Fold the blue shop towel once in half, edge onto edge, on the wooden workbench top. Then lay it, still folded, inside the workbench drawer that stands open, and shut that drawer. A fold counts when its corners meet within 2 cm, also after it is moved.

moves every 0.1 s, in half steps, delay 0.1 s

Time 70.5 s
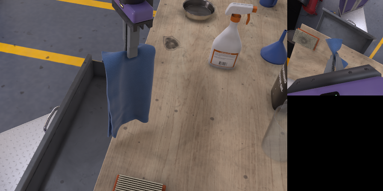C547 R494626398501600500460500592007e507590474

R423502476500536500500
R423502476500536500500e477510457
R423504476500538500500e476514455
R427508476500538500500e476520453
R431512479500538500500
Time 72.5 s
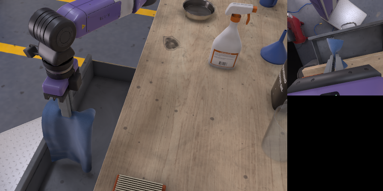C547 R457669386500600500522500598007e502610457

hold
hold
hold
hold
hold
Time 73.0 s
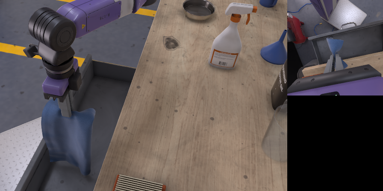C547 R457669386500600500522500598007e502610457

hold
hold
hold
hold
hold
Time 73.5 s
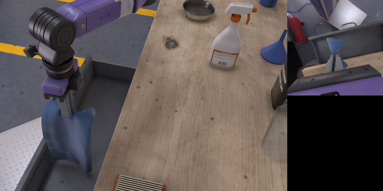C547 R457669386500600500522500598007e502610457

hold
hold
hold
hold
hold
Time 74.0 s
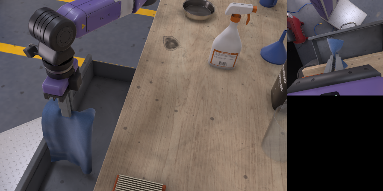C547 R457669386500600500522500598007e502610457

hold
hold
hold
hold
hold
